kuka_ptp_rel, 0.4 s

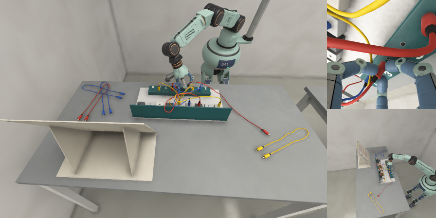R joints 52 58 47 31 82 128, 455 -440 67, 21 39 -90, -97 17 -16, 14, tips 0 -15 132, 13 8 140, -12 8 132. Torso joints 255. Base. Camera 1170 -647 688, -67 5 -74, 10 99 -2

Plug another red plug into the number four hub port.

PTP_REL {A1 -0.50, A2 -0.10, A3 -0.01, A4 -2.77, A5 -1.41, A6 1.02}
GRIP(0.0)
